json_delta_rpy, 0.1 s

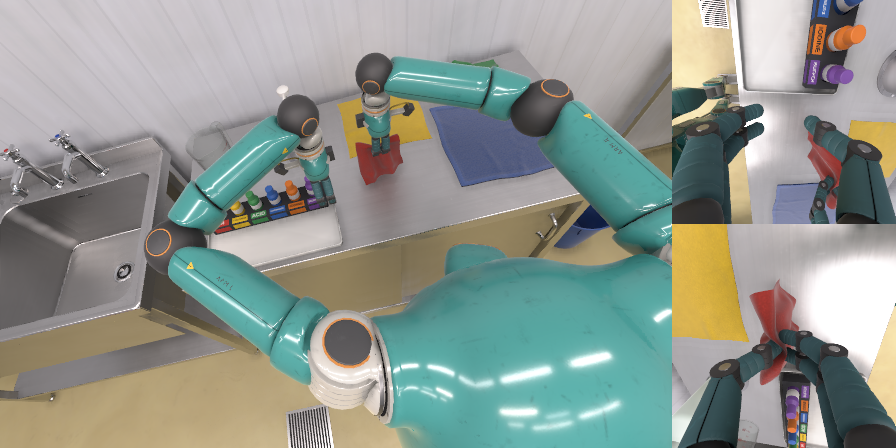R 529 73 1043, 15 0 -99, -99 0 -15, 0, tips 0 -9 145, 12 2 146, -12 2 146. L 429 226 1064, 9 0 -100, 100 1 9, 44, tips 0 31 145, 12 -30 147, -12 -30 147. Base. Camera -52 177 1665, 53 6 -85, -18 -97 -18

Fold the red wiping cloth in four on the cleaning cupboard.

{"right": {"position": {"x": -0.2, "y": 4.4, "z": -5.9}, "rotation": {"roll": 0.1, "pitch": -0.7, "yaw": 0.0}}}
